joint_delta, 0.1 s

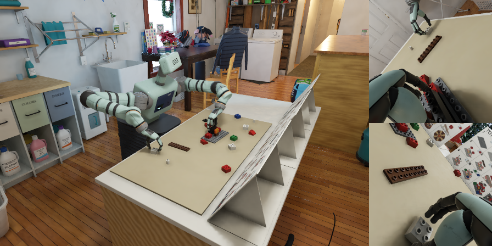R joints 107 135 -95 129 113 -48 15, 434 -432 837, 0 0 -100, 97 23 0, 42, tips 13 12 104, 20 67 105, 5 67 105. L joints 111 30 -67 67 134 -80 -16, 593 -92 859, 0 0 -100, 10 99 0, 38, tips 12 -6 104, 13 -75 105, 5 -38 53. Torso joints 82. Base. Camera 1171 -1211 1459, -52 75 -41, 83 56 -2

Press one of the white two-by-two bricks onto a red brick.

R494494487501482521497491t500505500i500495500m500496500 L499500499504497503503484t503466492i503536493m500500500 B500500500
